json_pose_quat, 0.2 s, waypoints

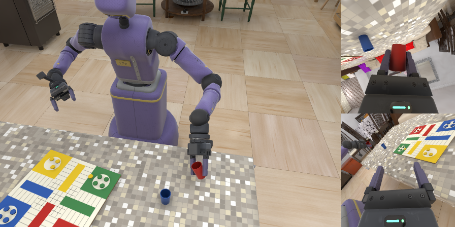R 345 -212 605, 78 61 -13, 54 -76 -37, 68. L 547 347 568, 79 12 -61, 24 85 47, 33. Camera 1020 319 1252, -73 -11 -68, -17 99 2
{"right": {"position": [0.345, -0.212, 0.605], "rotation": [0.329, -0.742, -0.108, -0.573], "gripper": 0.068}, "left": {"position": [0.547, 0.347, 0.568], "rotation": [0.409, 0.216, 0.870, 0.169], "gripper": 0.033}}

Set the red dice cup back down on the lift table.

{"left": {"position": [0.537, 0.403, 0.544], "rotation": [0.399, 0.056, 0.909, 0.108], "gripper": 0.028}}
